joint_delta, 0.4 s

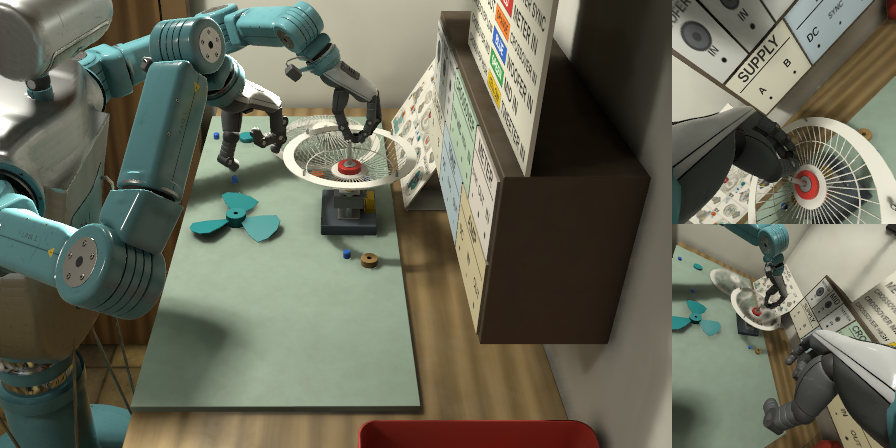R joints 114 44 -49 107 98 -98 23, 468 -164 1145, 0 0 -100, 71 71 0, 40, tips 15 9 115, 15 84 117, 6 44 74. L joints 113 39 -79 95 69 -83 51, 622 175 1016, 1 0 -100, -100 8 -1, 10, tips 16 -33 124, 24 -58 126, 6 -58 125. Torso joints 190. Base. Camera 572 -1144 1671, 1 84 -54, 100 -1 1

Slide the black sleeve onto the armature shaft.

R499500499500499501499499t500500500m500500500 L493573505529539535419490t502487496i499507498m500505498 B500500500
